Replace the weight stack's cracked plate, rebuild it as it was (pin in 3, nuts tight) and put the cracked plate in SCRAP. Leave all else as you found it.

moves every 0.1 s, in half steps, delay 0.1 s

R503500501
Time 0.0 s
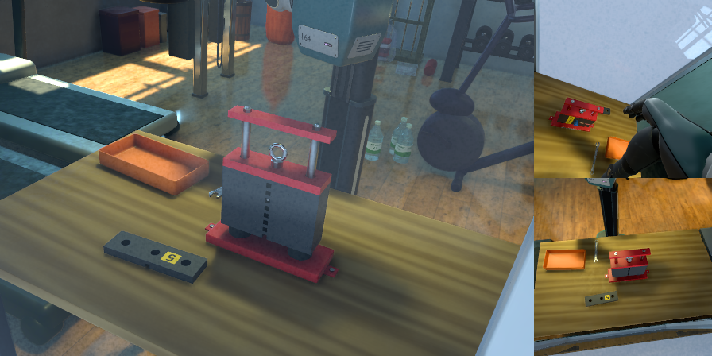C529 R531505486500600500426500433096t515488623i521606624m504606625r487607622l472604602e496475566

B502504505
B506513517
R503500498 B511526534
B515538550
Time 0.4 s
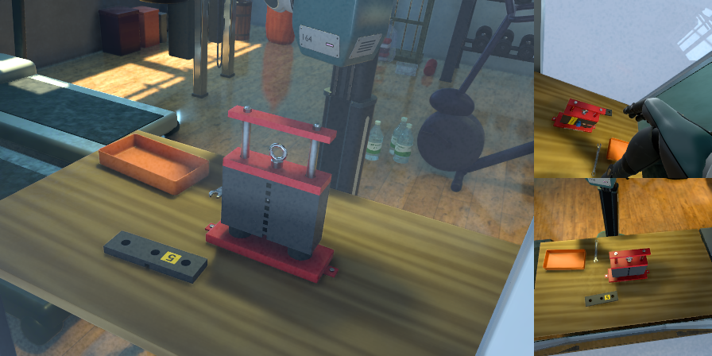C529 R534504484500600500428500430096t515488623i521606624m504606625r487607622l472604602e497475563

B518547562
B520551568
B520552569
B518549565
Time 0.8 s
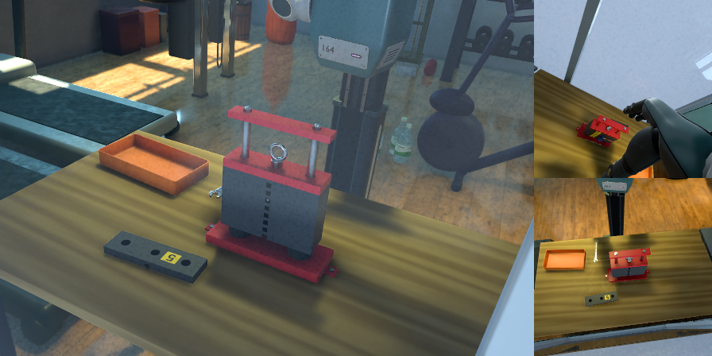C529 R562505460500600500442500418096t515488623i521606624m504606625r487607622l472604602e509475535

B516542556
B512532543
B508519527
B503507510
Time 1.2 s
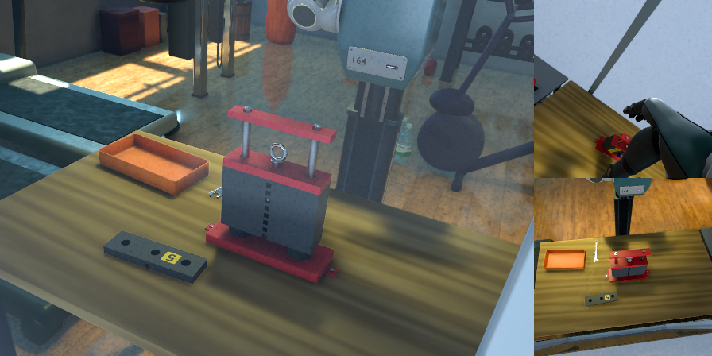C529 R588505446500600500456500410096t515488623i521606624m504606625r487607622l472604602e525475510

hold
hold
hold
hold
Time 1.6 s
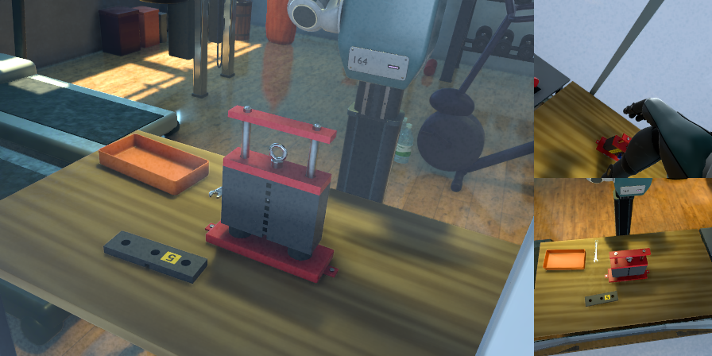C529 R587505447500600500456500410096t515488623i521606624m504606625r487607622l472604602e526475508

hold
hold
hold
hold
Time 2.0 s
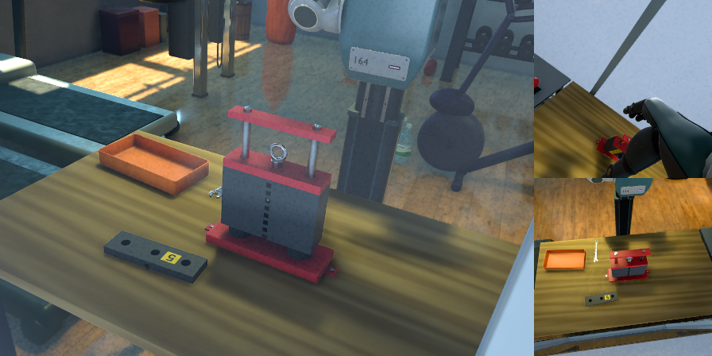C529 R588505446500600500456500410096t515488623i521606624m504606625r487607622l472604602e526475508

hold
R501500502
Re496494498
R501502502e495488496
Re493484497
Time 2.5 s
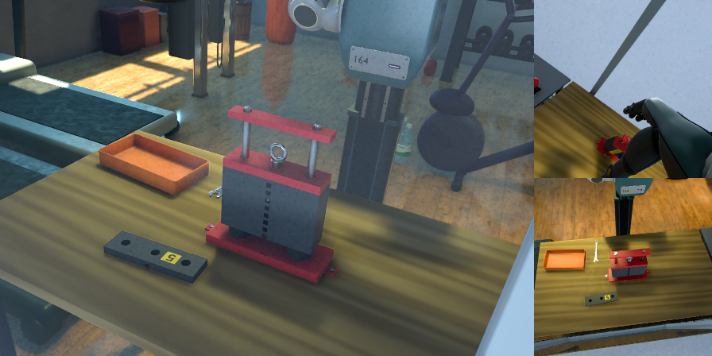C529 R588505446500600500456500410096t515488623i521606624m504606625r487607622l472604602e526474508

Re493482497
Re492478495
Re491474494
Re491470494
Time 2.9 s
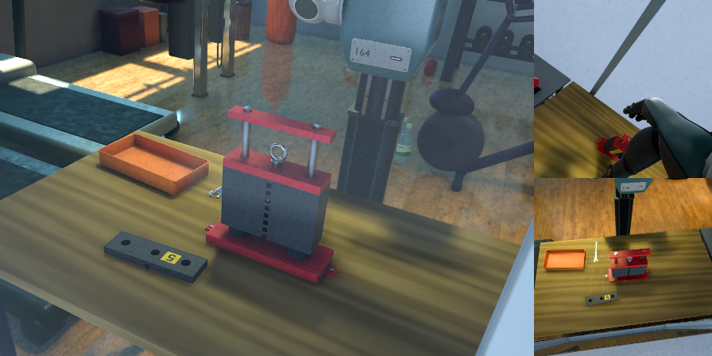C529 R588505446500600500456500410096t515488623i521606624m504606625r487607622l472604602e525470507

Re493468493
Re492466491
Re492464491
Re494464490
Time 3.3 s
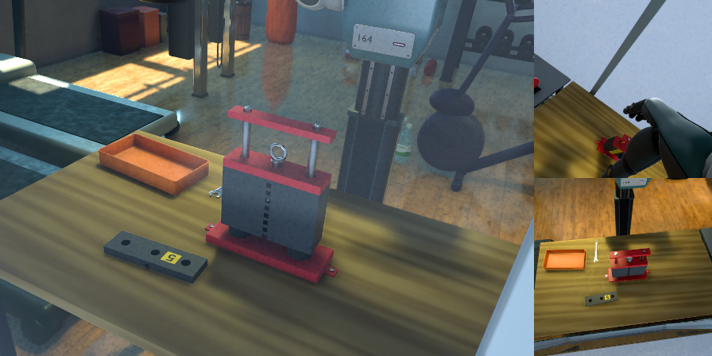C529 R588505446500600500456500410096t515488623i521606624m504606625r487607622l472604602e523464506

Re495464492
Re496464490
R501500502e496464490
Re498464489
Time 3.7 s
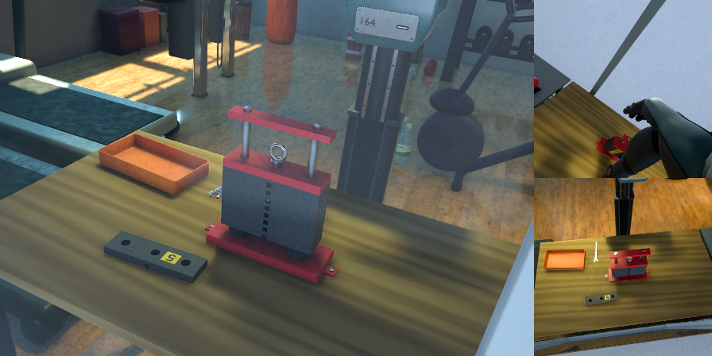C529 R588505446500600500456500410096t515488623i521606624m504606625r487607622l472604602e522456504

Re498464489
Re500464488
Re500464488
Re503464489
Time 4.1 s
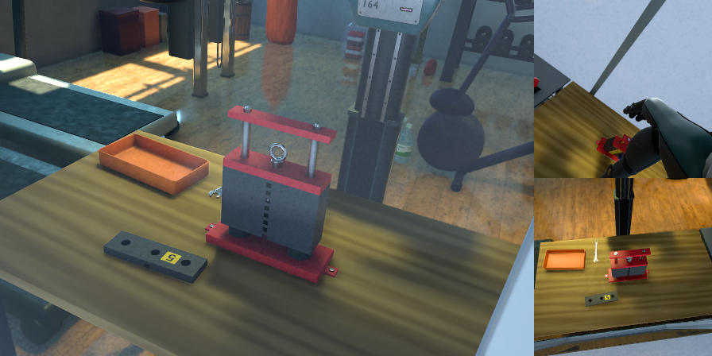C529 R588505446500600500457500410096t515488623i521606624m504606625r487607622l472604602e522448502

Re503464489
Re503468489
Re504476491
R503498501e503480493
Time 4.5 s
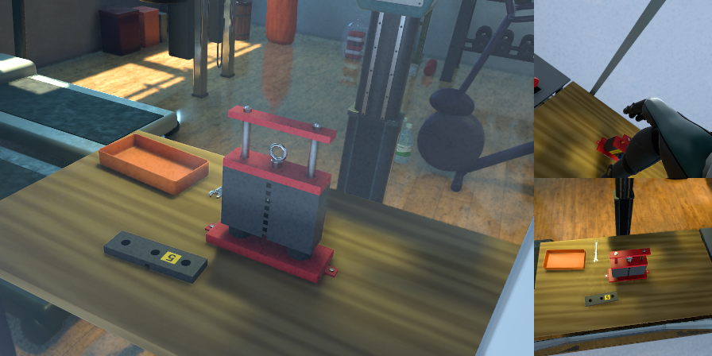C529 R588505446500600500457500410096t515488623i521606624m504606625r487607622l472604602e522439499

Re503484493
hold
Re501492497
hold
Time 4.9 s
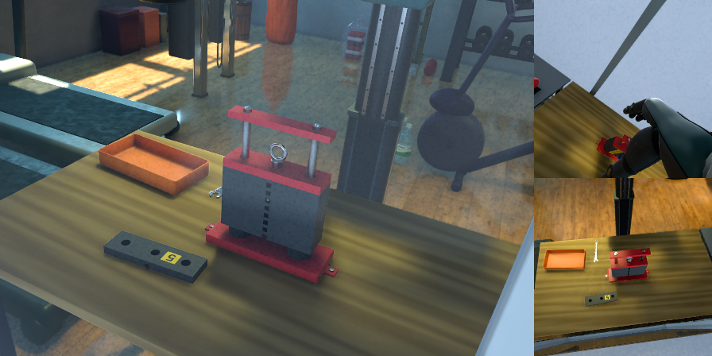C529 R588505446500600500457500410096t515488623i521606624m504606625r487607622l472604602e523437498

hold
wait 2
Rm500499500
Ri498500500m500488501r500494501l500499500
Ri496500500m500457488r500467498l502482507
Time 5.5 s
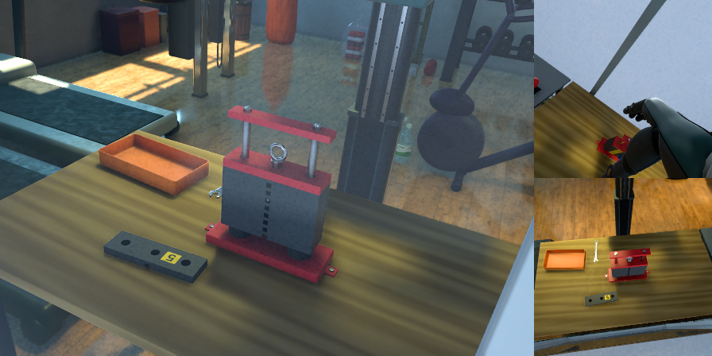C529 R588505446500600500457500410096t515488623i521606624m504606625r487607622l472604602e523436498

Ri495500500m501442464r502439474l505451500
Rm502457455r502445453l507438474
Ri498500500m502481466r504470452l505457454
Rr502495472l503486462
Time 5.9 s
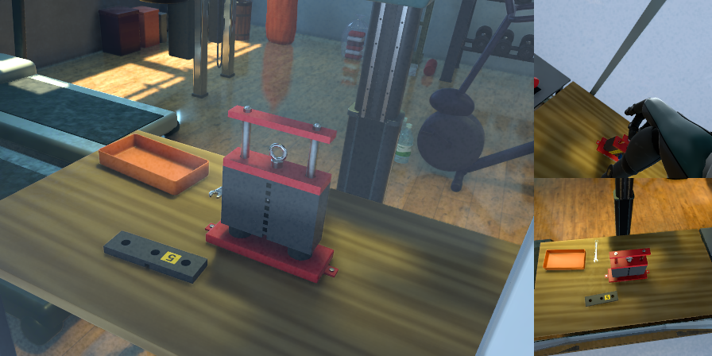C529 R588505446500600500457500410073t515488623i516604624m505548593r489546597l475554601e523436498

Rm500498493r500500489l501500481
Rm500500495r500500495l501501493
R498502504500506500500t500505501i500495501e500502493
R492506503500518500500t500510501i500490501e501510483
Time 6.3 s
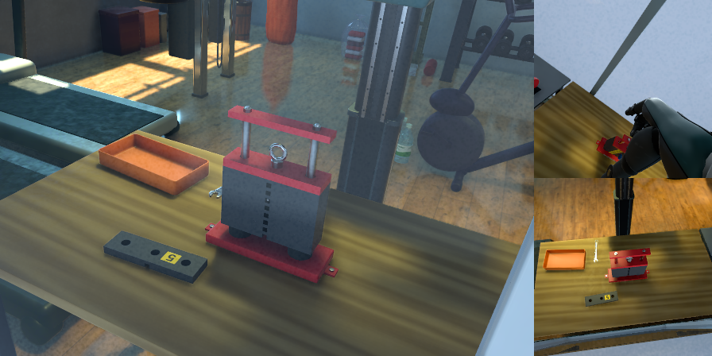C529 R588505446500600500456500410072t515488623i515605624m506544575r490540567l479539561e523436498

R484514501500536500500t500512501i500488501e508516476
R474526500500556500500t500511499i500487495e515526467
R463536502501574502500t500511494i500487488e522524467
R452546502501590502500t500512486i501487483e518534458
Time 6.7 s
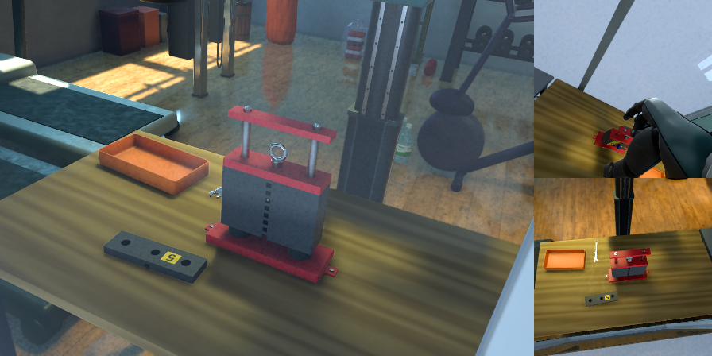C529 R584508446501600500435500424052t515501624i515591624m506544574r490540566l479539560e524439494

R443552503500600500500t501511484i501490488e504550446
R437558504500606500500t501509488i501490494e483570435
R431558503501606502500t501511494i501490499e468576438
R429558504501606502500t500510498i500495500e450582444
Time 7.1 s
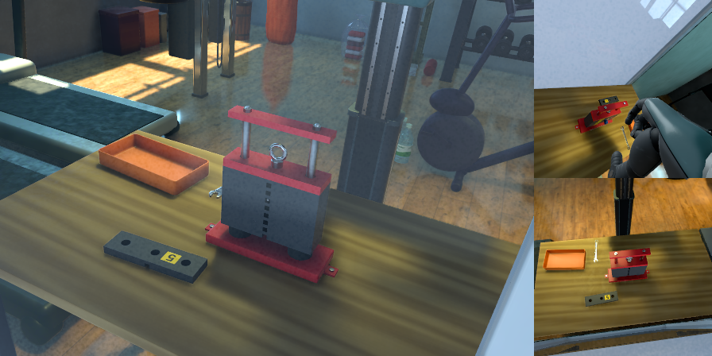C529 R572519446501600500401501485029t517515608i517575608m506544574r490540566l479539560e524449483

R429558507499606503500t501510500i501495500e430590452
R426560506499606503500t500500499i501497499r500500499e413598463
R422560507500606500500t500495500i500498500r500501500e401592482
R418560509500606500500t500499500i500499500e400568506
